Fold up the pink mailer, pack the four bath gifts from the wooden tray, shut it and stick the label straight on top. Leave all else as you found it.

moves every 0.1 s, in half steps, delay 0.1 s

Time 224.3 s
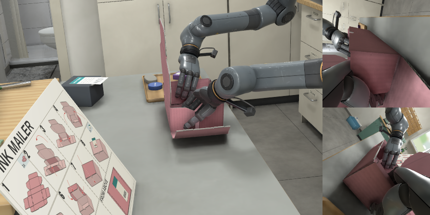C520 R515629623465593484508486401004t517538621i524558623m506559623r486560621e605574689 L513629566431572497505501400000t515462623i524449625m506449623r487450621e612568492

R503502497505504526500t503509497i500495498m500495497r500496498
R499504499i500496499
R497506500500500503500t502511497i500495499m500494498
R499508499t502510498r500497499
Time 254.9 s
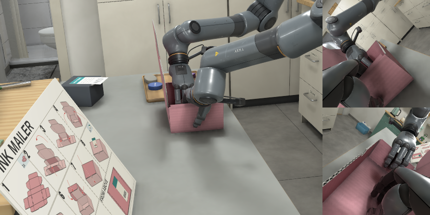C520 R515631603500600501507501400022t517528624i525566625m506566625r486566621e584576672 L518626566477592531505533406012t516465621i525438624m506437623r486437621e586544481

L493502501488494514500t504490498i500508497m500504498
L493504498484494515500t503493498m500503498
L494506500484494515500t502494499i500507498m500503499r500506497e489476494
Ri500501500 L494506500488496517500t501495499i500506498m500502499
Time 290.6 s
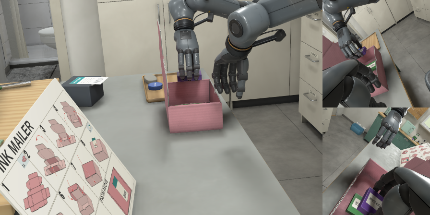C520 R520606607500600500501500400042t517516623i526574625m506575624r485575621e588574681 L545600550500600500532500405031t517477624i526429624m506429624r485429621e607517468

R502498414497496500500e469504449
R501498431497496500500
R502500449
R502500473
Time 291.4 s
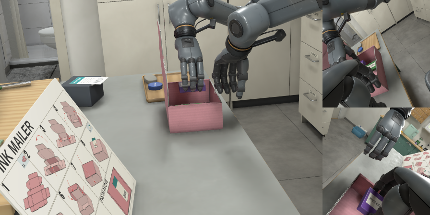C520 R521606584500600499505499400042t517516623i526574625m506575624r485575621e579575668 L545600550500600500532500405031t517477624i526429624m506429624r485429621e607517468

R503534497
R503548500
R501556501
R500562500
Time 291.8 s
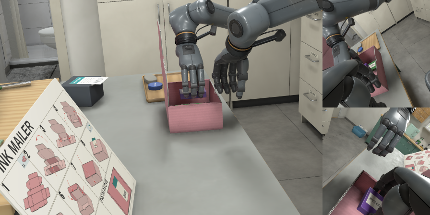C520 R521613584500600499505499400042t517516623i526574625m506575624r485575621e581576668 L545600550500600500532500405031t517477624i526429624m506429624r485429621e607517468

R500560500
R500548500
R500536500
R500528500
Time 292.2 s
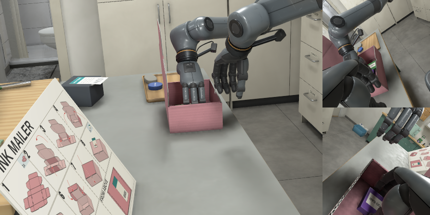C520 R521626584500600499506499400042t517516623i526574625m506575624r485575621e583577667 L545600550500600500532500405031t517477624i526429624m506429624r485429621e607517468

R500520500
R500510500
hold
hold
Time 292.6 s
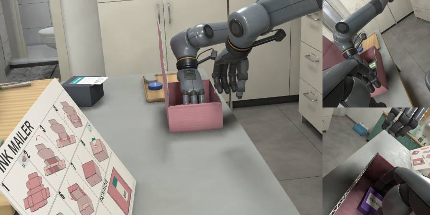C520 R521630584500600499506499400042t517516623i526574625m506575624r485575621e583577666 L545600550500600500532500405031t517477624i526429624m506429624r485429621e607517468

hold
Rt502518497i499490498m500495499r500497500
Rt500499500i500499500m500499500r500499500
Ri500501500m500501500r500501500
Rt500499500i500502500m500502500r500502500
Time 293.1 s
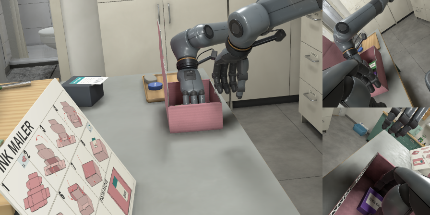C520 R521630584500600499506499400044t517514624i526575625m506575625r485575621e583577666 L545600550500600500532500405031t517477624i526429624m506429624r485429621e607517468

Rt500499500i500503500m500503500r500503500
Ri500503500m500503500r500503500
Rt500493500i501508500m500508500r499508500
Rt500494500r499508500
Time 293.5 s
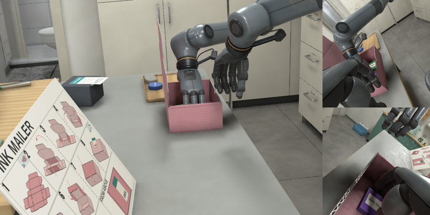C520 R521630584500600499506499400049t517512624i526578625m506579625r485578621e583577666 L545600550500600500532500405031t517477624i526429624m506429624r485429621e607517468

Rt500496500
Rr500502500
R500498500t500501500
Rm500502500
R500492500
R500480500
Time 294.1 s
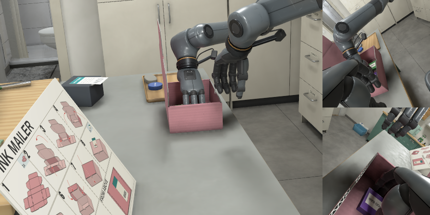C520 R521630584500600499506499400060t517508624i527585625m506585625r484585621e583577666 L545600550500600500532500405031t517477624i526429624m506429624r485429621e607517468

R500462500
R500444500
R501428501e491496503
R501414501m500499500
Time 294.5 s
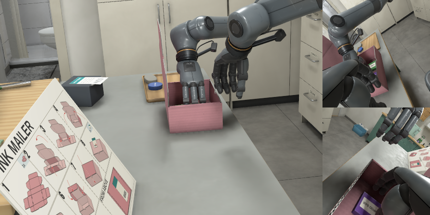C520 R521622584500600499505499400060t517508624i527585625m506586625r484585621e582577667 L545600550500600500532500405031t517477624i526429624m506429624r485429621e607517468

R501418521501504499500
R498440559501510499500
R497468596500516500500
R496492619500520500500
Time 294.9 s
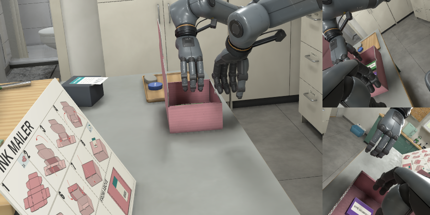C520 R521606590500600500502500400060t517508624i527585625m506585625r484585621e582575672 L545600550500600500532500405031t517477624i526429624m506429624r485429621e607517468

R494504629501524499500e563496562
R493506630500528497500e569494553
R493506627501536499500e572492548
R494504623501544499500e575492539
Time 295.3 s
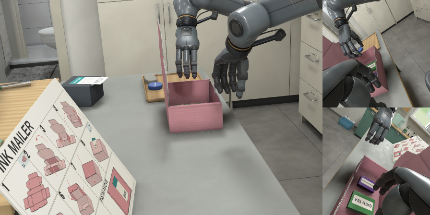C520 R520605617500600499483499401060t517508624i527585625m506585625r484585621e596574685 L545600551500600500532500405031t517477624i526429624m506429624r485429621e607517468

R494502617500548500500e573494528
R493502610500550500500e565496516
R484500603501552499500
R468498592501552499500
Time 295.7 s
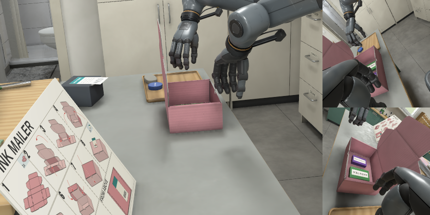C520 R518605644500600499449499414060t517508624i527585625m506585625r484585621e611573692 L545600550500600500532500405031t517477624i526429624m506429624r485429621e607517468

R452498583501550499500
R436498578500550500500
R427496574501552501500
R425496572501552501500
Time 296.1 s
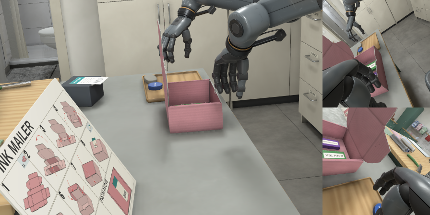C520 R509605663500600499420499440060t517508624i527585625m506585625r484585621e613573692 L545600550500600500532500405031t517477624i526429624m506429624r485429621e607517468

R425498572500552500500
R424500571500552500500
R433516560501542501500
R453540541501530501500
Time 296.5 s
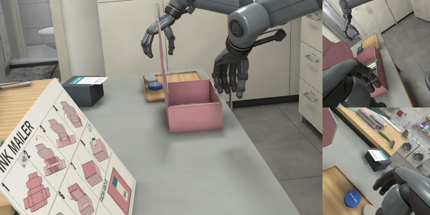C520 R492604679500600499403500476060t517508624i527585625m506585625r484585621e602574688 L545600550500600500532500405031t517477624i526429624m506429624r485429621e607517468

R474554522501518501500
R490550507
R499534499
R500516497
